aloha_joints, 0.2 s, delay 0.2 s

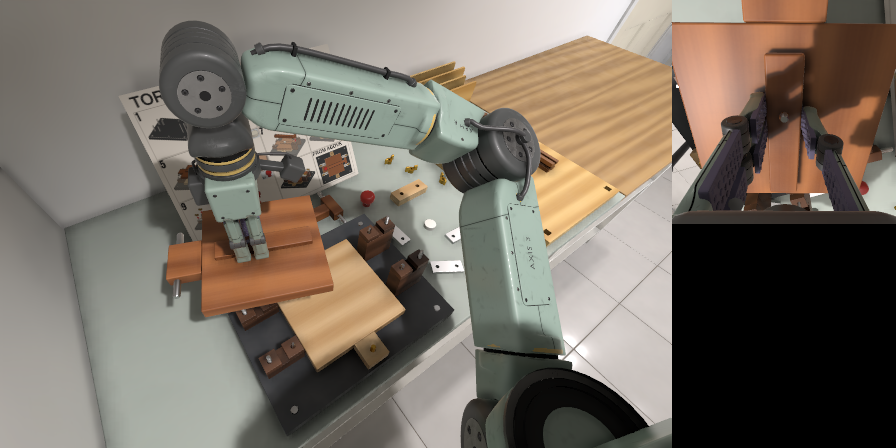R joints 20 113 -64 102 119 -109 3, 565 254 1056, 1 1 -100, 100 -2 1, 30. Torso joints 598. Base. Camera 261 218 1444, 60 -19 -78, -26 -96 3
[0.351, 1.964, -1.110, 1.774, 2.070, -1.897, 0.050, 0.25, 0.598, 0.000, 0.000, 0.000]

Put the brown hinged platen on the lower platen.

[0.604, 1.927, -0.967, 2.028, 2.189, -1.901, -0.190, 0.00, 0.596, 0.000, 0.000, 0.000]
